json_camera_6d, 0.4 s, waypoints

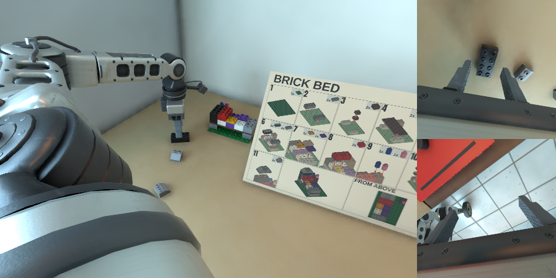R 583 424 -59, 0 76 65, 58 53 -62, 110. L -99 -36 687, 0 76 65, 10 65 -76, 53. Base. Head 54 40. Camera 468, 0 -76 -65
{"right": {"position": [0.583, 0.424, -0.059], "rotation": [0.814, -0.377, 0.443, 0.581, 0.527, -0.620], "gripper": 0.110}, "left": {"position": [-0.099, -0.036, 0.687], "rotation": [0.995, -0.062, 0.073, 0.096, 0.646, -0.757], "gripper": 0.053}, "base": [0.000, 0.000, 0.000], "head": [0.951, 0.705]}

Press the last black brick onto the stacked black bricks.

{"right": {"position": [0.583, 0.424, -0.059], "rotation": [0.813, -0.377, 0.443, 0.582, 0.527, -0.620], "gripper": 0.110}, "left": {"position": [-0.098, -0.021, 0.699], "rotation": [0.996, -0.061, 0.072, 0.094, 0.646, -0.758], "gripper": 0.053}, "base": [0.000, 0.000, 0.000], "head": [0.950, 0.705]}
